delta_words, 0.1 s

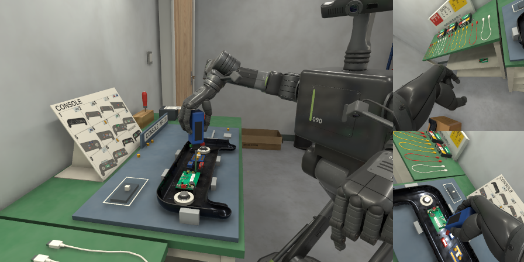R 3 232 708, 1 100 1, -94 1 -34, 36, tips 14 20 124, 21 71 126, 4 72 125, -13 72 120, -28 68 109. L 239 261 281, 0 100 0, 91 0 41, 24, tips 15 -20 125, 15 -74 126, 6 -44 74, -10 -40 66, -21 -39 59. Base. Camera 428, 0 32 95, 100 -1 0

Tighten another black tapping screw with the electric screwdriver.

R right 1 down 7 away 1 tipaway 0 close 15t501540485i499477493m500489496r501491498l500500500 L right 0 tipaway 0 open 1t500500500i500500500m500500500r500500499l500500499 B500500500
